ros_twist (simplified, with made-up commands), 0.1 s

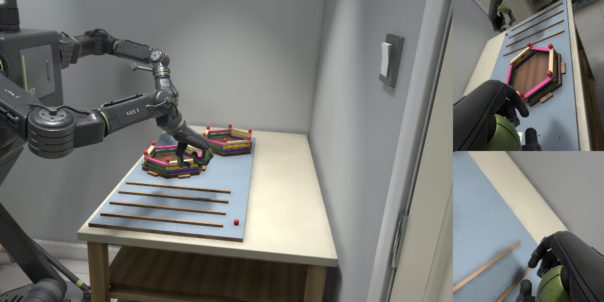R 566 -42 103, 0 1 -100, 92 40 0, 9, tips 18 30 107, 18 64 108, 7 43 74, -10 40 66, -22 39 59. L 366 367 139, -1 -1 -100, -50 87 0, 8, tips 18 -31 106, 18 -64 108, 6 -43 74, -10 -40 66, -21 -39 59. Base. Camera 760 -1135 557, -9 94 -34, 99 11 5

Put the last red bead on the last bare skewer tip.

right_twist: {linear: {x: 0.159, y: -0.151, z: -0.034}, angular: {x: 0.00, y: -0.03, z: -0.15}}
right_gripper: {position: 0.009}
right_thumb: {thumb_x: 0.000, thumb_y: 0.000, thumb_z: 0.000}
right_index: {index_x: 0.000, index_y: 0.000, index_z: 0.000}
right_middle: {middle_x: 0.000, middle_y: 0.000, middle_z: 0.000}
right_ring: {ring_x: 0.000, ring_y: 0.000, ring_z: 0.000}
right_little: {little_x: 0.000, little_y: 0.000, little_z: 0.000}
left_twist: {linear: {x: 0.000, y: 0.000, z: 0.000}, angular: {x: 0.00, y: 0.00, z: 0.00}}
left_gripper: {position: 0.008}
left_thumb: {thumb_x: 0.000, thumb_y: 0.000, thumb_z: 0.000}
left_index: {index_x: 0.000, index_y: 0.000, index_z: 0.000}
left_middle: {middle_x: 0.000, middle_y: 0.000, middle_z: 0.000}
left_ring: {ring_x: 0.000, ring_y: 0.000, ring_z: 0.000}
left_little: {little_x: 0.000, little_y: 0.000, little_z: 0.000}
cmd_vel: {linear: {x: 0.000, y: 0.000}, angular: {z: 0.00}}
